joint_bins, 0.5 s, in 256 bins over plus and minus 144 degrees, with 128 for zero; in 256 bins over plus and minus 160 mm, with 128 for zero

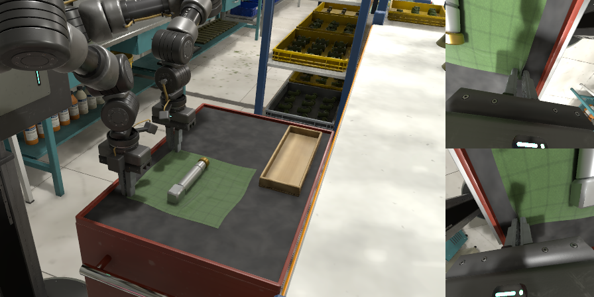R joints 114 -13 -119 106 -51 13 115, 398 48 13, 1 0 -100, 100 4 1, 5. L joints 110 42 -120 136 -68 -1 92, 386 278 13, 1 0 -100, -100 -4 -1, 11. Torso joints 772. Base. Camera 905 -576 596, -34 79 -51, 90 42 5

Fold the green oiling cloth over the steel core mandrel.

128 128 128 127 128 128 127 0 128 128 128 127 128 128 127 16 128 128 128 128
